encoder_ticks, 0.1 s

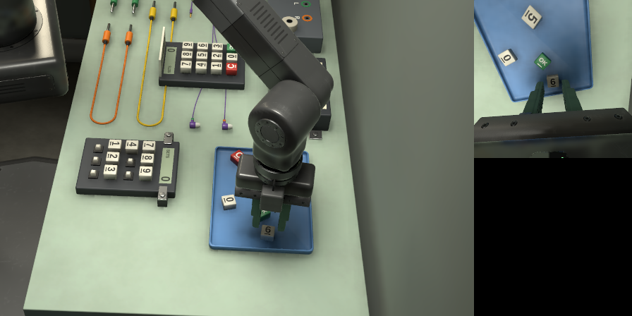R joints 47 63 62 0 55 66, 440 -507 44, 0 0 -100, 92 -40 0, 29. Torso joints 498. Camera 167 -1155 954, 21 64 -74, 97 -26 5
2586,2768,2750,2048,2672,2801,29,498

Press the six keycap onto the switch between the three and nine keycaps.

2587,2783,2748,2049,2659,2800,29,498
